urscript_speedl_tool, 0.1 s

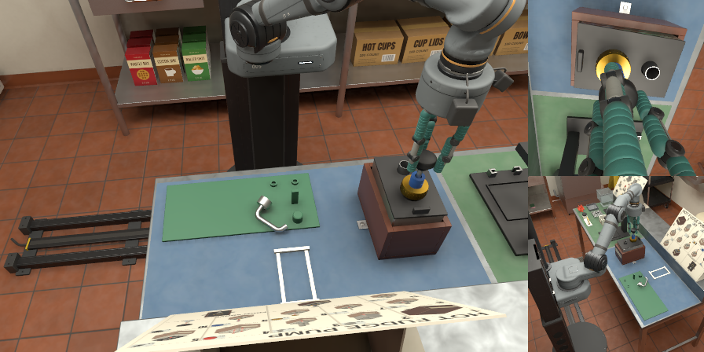R 281 551 517, 0 100 0, -83 0 56, 39. Base. Camera 1571, -3 75 66, 100 3 0

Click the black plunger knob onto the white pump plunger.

speedl(in_tool([0.000, -0.001, 0.007, 0.00, 0.00, 0.00]), a=5)
rq_move(142)
set_base([0.000, 0.000, 0.00])
